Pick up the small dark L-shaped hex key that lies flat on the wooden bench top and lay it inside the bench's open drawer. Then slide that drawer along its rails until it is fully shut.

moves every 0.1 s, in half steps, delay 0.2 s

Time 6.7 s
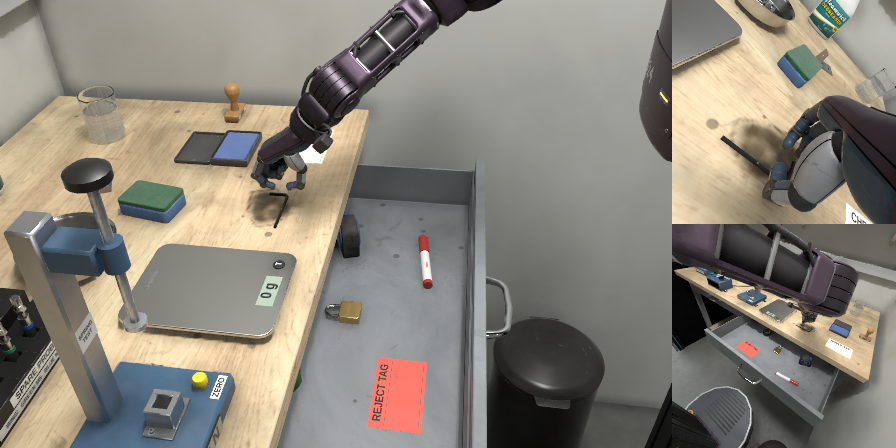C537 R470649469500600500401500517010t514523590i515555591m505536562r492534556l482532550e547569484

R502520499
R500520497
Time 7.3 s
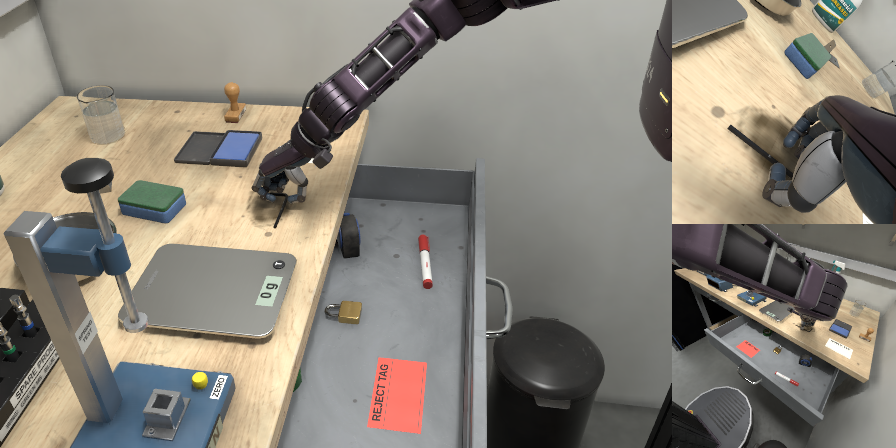C537 R470656470500600500402500518010t514523591i514556591m505536563r492534555l482532550e546573481

R502514499
R503506498
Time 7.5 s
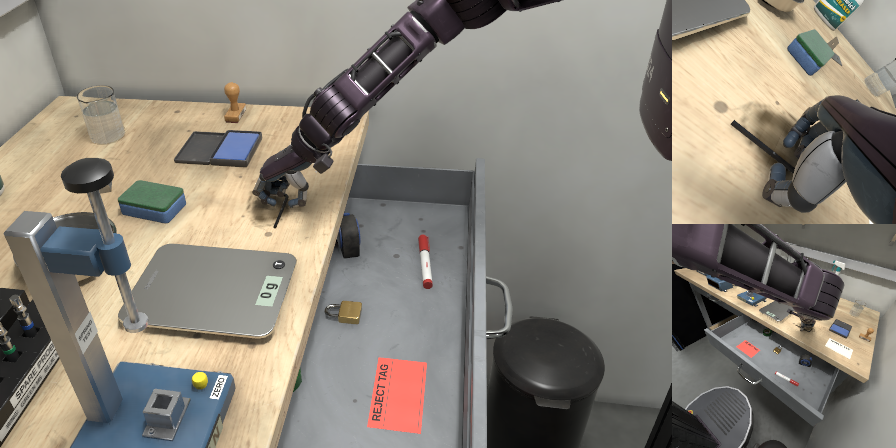C537 R469658470500600500402500518010t514523591i514556591m505536563r492534555l482532550e545574480

Ri500500501
hold
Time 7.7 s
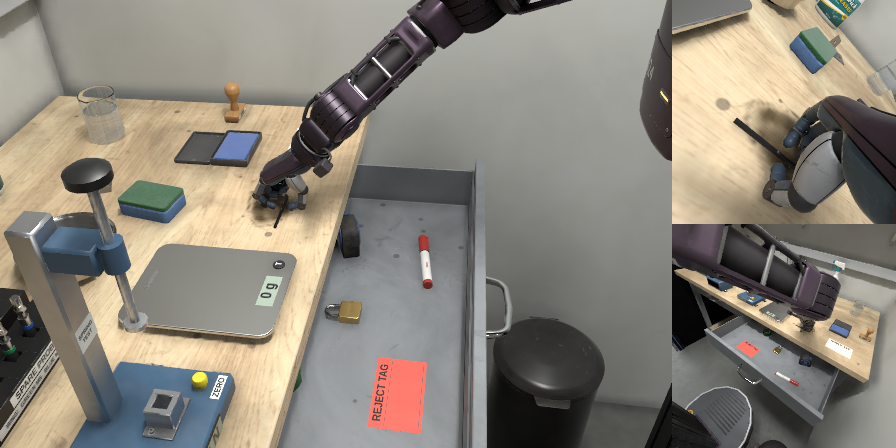C537 R469659470500600500402500518010t514523590i514556591m505536563r492534555l482532550e545575479

hold
Rt500504500i500496501
hold
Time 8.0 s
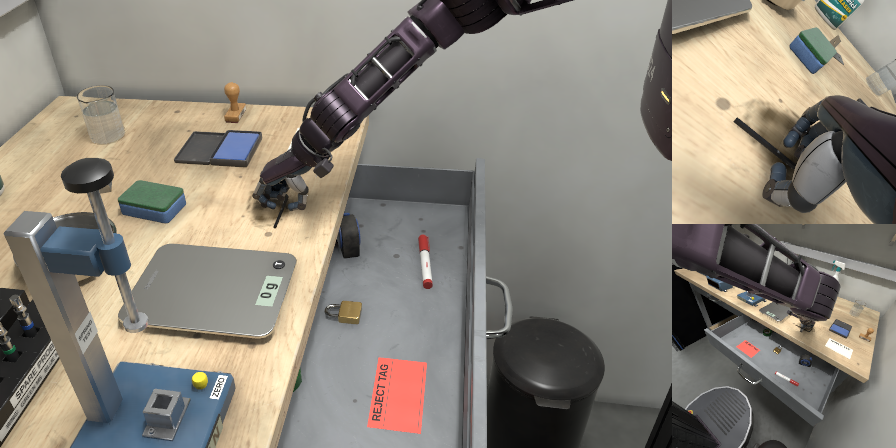C537 R469659470500600500402500518010t514523590i515556591m505536563r492534555l482532550e545575479

Ri500496501
Ri500496501
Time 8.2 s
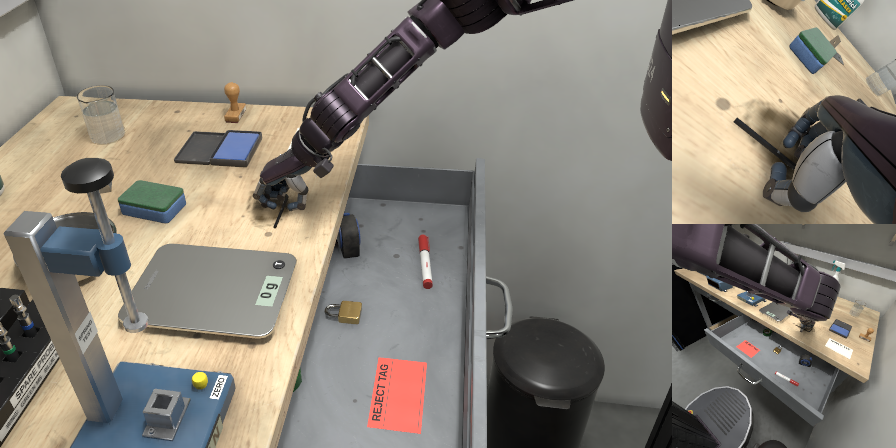C537 R469659470500600500402500518007t514525590i515554591m505536563r492534555l482532550e545575479

R503504498t500502501i500496501
Rt500500501i500496501
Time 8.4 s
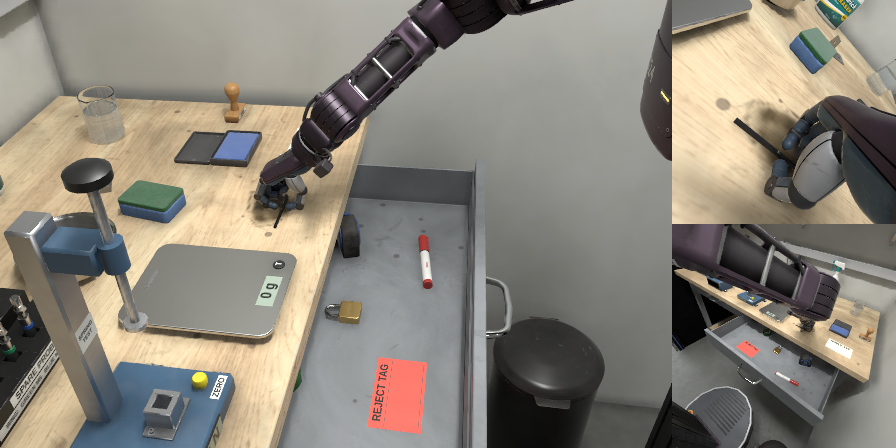C537 R469659470500600500402500518004t514527590i515552591m505536563r492534555l482532550e545575479

Rt500497500i500496501
Rt500496500i500496501
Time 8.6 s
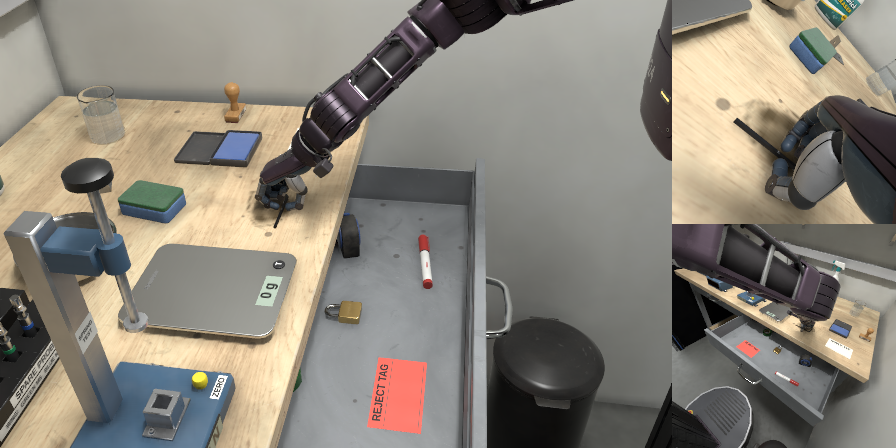C537 R469659470500600500402500518002t514528590i515549591m505536563r492534555l482532550e545575479

Ri500496500
Ri500496500
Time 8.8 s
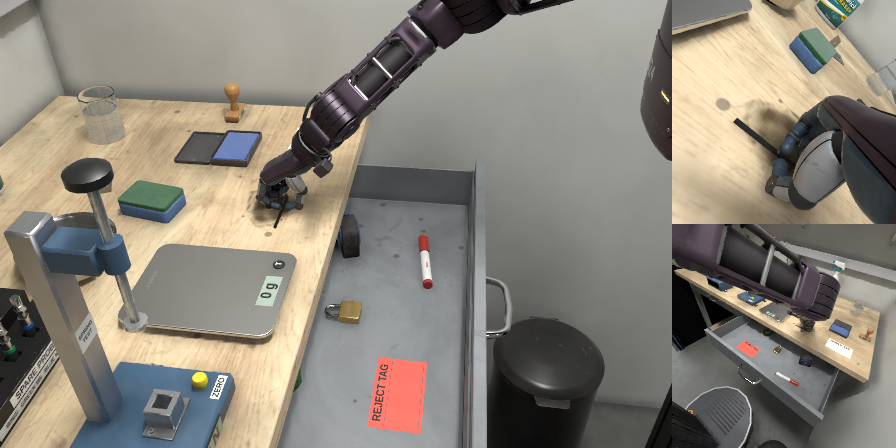C537 R469659470500600500402500518002t514527590i515547591m505536563r492534555l482532550e545575479

Rt500502500i500499500
Rt501506498i501497498m500500498r500500498l500501499
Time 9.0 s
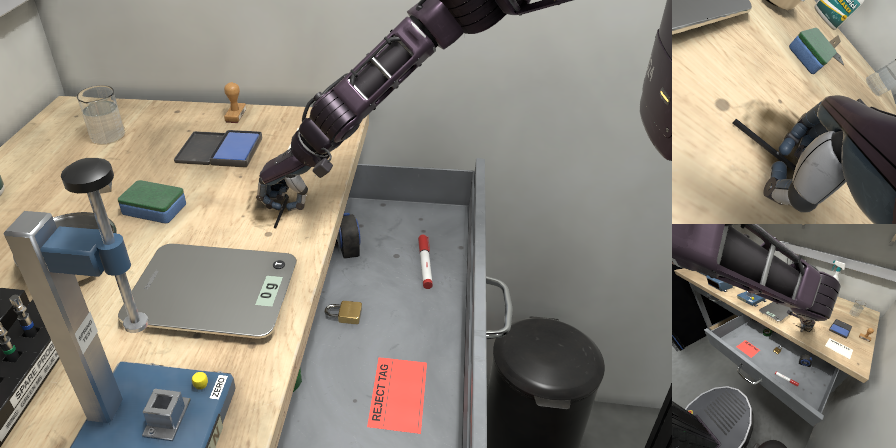C537 R469659470500600500402500518003t514525590i516545591m505536563r492534555l482532550e545575479

Rt501510496i501493496m500500497l501500498
Rt501510496i501492496r500500497l501500498
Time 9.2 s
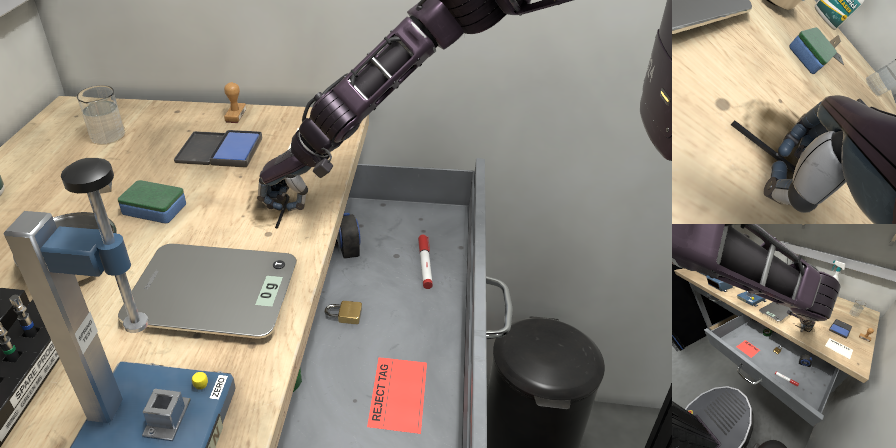C537 R469659470500600500402500518002t514526590i516544591m505536562r492534555l482532550e545575479

Rm500500497l501500498
Rt501509497i501492496r500500498l501500498
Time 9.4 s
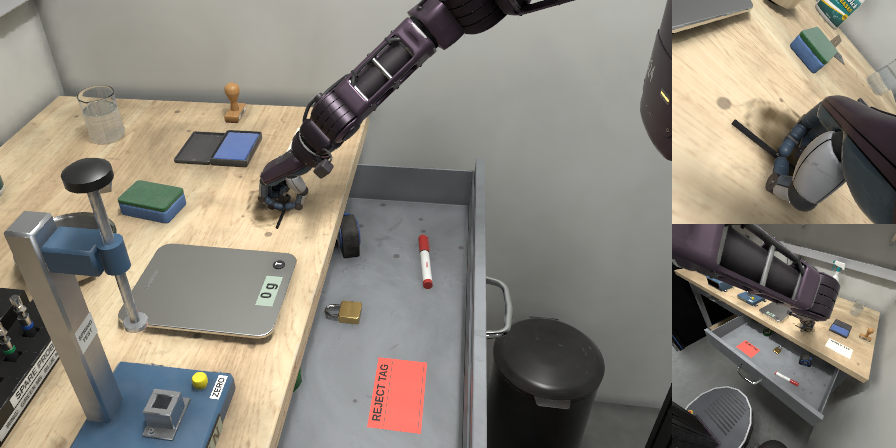C537 R469660470500600500402500518000t515529589i516543590m505536560r492534554l482533549e545575479

R502500496m500500497r500500498
R502496496r500500498l500500498
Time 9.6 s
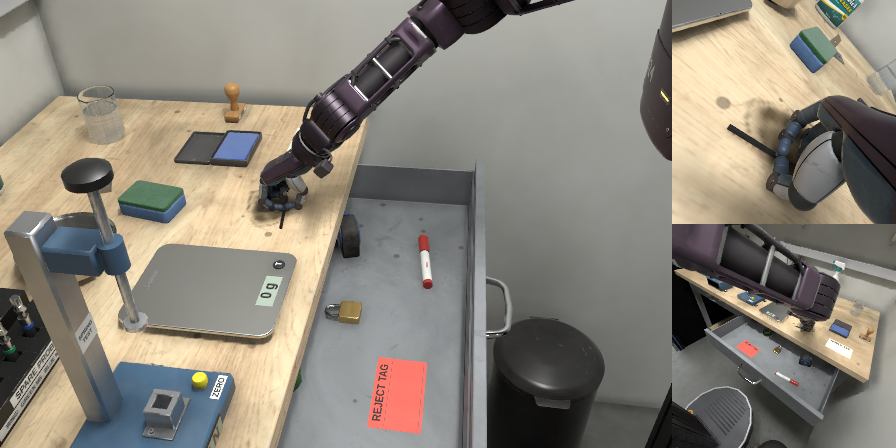C537 R469660470500600500402500518000t514529589i518542590m505536559r492534552l483533547e545575479

R502488499
R500478500i501491494m500500497r500500498l500500498
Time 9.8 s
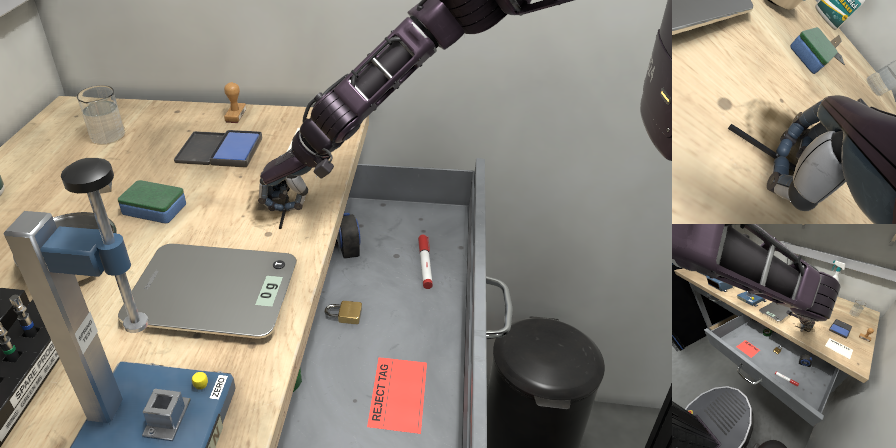C537 R470659469500600500402500518000t514530589i517542591m505536557r492533551l483533546e545575479

R502464499
R502446499
